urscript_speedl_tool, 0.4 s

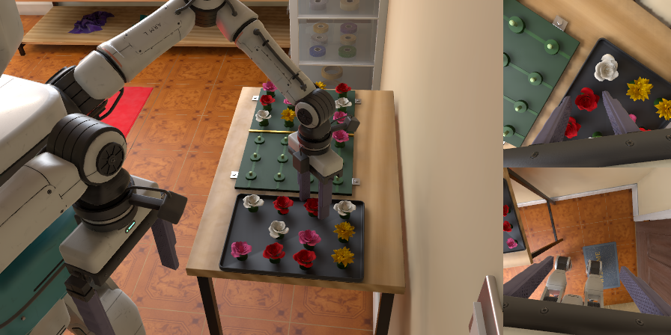R -192 589 421, 0 100 0, -44 0 -90, 128. L 76 853 842, -1 100 0, 52 1 -86, 60. Base. Camera 889, -5 66 75, 100 7 0

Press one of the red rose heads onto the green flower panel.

speedl(in_tool([0.000, 0.000, 0.000, 0.00, 0.00, 0.00]), a=5) # right
rq_move(0) # right
speedl(in_tool([0.001, 0.002, 0.011, -0.01, 0.01, 0.00]), a=5) # left
rq_move(136) # left
set_base([0.000, 0.000, 0.000])
